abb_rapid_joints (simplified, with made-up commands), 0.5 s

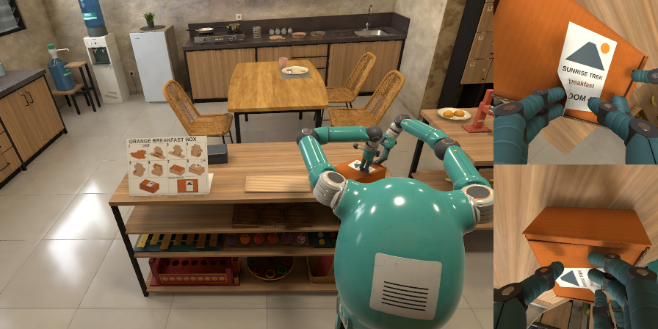R joints 118 27 -84 34 -50 82 -15, 632 36 904, -18 48 -86, -73 -65 -21, 29, tips 0 -23 146, 12 22 146, -12 22 147. L joints 114 53 -74 106 -102 85 55, 546 64 909, 33 -2 -94, 85 -42 31, 28, tips 0 24 145, 12 -22 146, -12 -22 147. Torso joints 388. Base. Camera -889 245 1813, 80 25 -54, 26 -96 -6
T_ROB_R: MoveAbsJ [118.4,26.8,-83.9,34.4,-50.4,82.4,-14.6], v10, fine, tool0;
T_ROB_R: g_MoveTo 28.5;
T_ROB_R: Set_thumb [0.0,-23.3,145.8];
T_ROB_R: Set_index [11.5,22.4,146.5];
T_ROB_R: Set_middle [-11.5,22.3,146.7];
T_ROB_L: MoveAbsJ [113.5,52.6,-73.5,106.3,-102.4,85.2,55.0], v10, fine, tool0;
T_ROB_L: g_MoveTo 28.3;
T_ROB_L: Set_thumb [0.0,23.5,145.5];
T_ROB_L: Set_index [11.5,-21.7,146.4];
T_ROB_L: Set_middle [-11.5,-22.0,146.7];
Set_torso [387.8];
Set_base [0.0,0.0,0.0];

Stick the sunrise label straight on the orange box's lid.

T_ROB_R: MoveAbsJ [117.8,26.6,-84.0,34.6,-50.5,81.9,-14.7], v20, fine, tool0;
T_ROB_R: g_MoveTo 35.8;
T_ROB_R: Set_thumb [0.0,-23.0,145.7];
T_ROB_R: Set_index [11.5,37.4,149.6];
T_ROB_R: Set_middle [-11.5,22.5,146.4];
T_ROB_L: MoveAbsJ [109.9,58.1,-71.4,109.3,-101.7,76.2,49.9], v50, fine, tool0;
T_ROB_L: g_MoveTo 28.6;
T_ROB_L: Set_thumb [0.0,23.2,145.9];
T_ROB_L: Set_index [11.5,-22.3,146.8];
T_ROB_L: Set_middle [-11.5,-21.2,146.0];
Set_torso [386.9];
Set_base [0.1,-0.1,0.0];
